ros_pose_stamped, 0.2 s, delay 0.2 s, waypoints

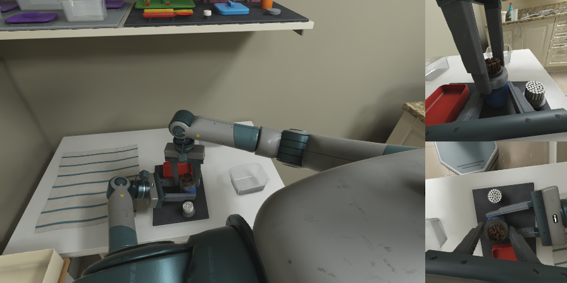R 610 143 84, 0 0 -100, 35 94 0, 67. L 610 137 34, 8 -92 -37, -100 -9 0, 57. Camera 10 206 762, 75 -20 -63, -25 -97 1
right_pose: {position: {x: 0.6102, y: 0.1434, z: 0.0843}, orientation: {x: -0.176, y: -0.984, z: 0.000, w: 0.001}}
right_gripper: {position: 0.0668}
left_pose: {position: {x: 0.6103, y: 0.1372, z: 0.0340}, orientation: {x: 0.611, y: -0.559, z: 0.413, w: 0.379}}
left_gripper: {position: 0.0567}

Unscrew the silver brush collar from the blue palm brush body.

right_pose: {position: {x: 0.6096, y: 0.1430, z: 0.0835}, orientation: {x: -0.362, y: -0.932, z: 0.000, w: -0.002}}
left_pose: {position: {x: 0.6104, y: 0.1373, z: 0.0341}, orientation: {x: 0.613, y: -0.557, z: 0.416, w: 0.376}}
left_gripper: {position: 0.0468}
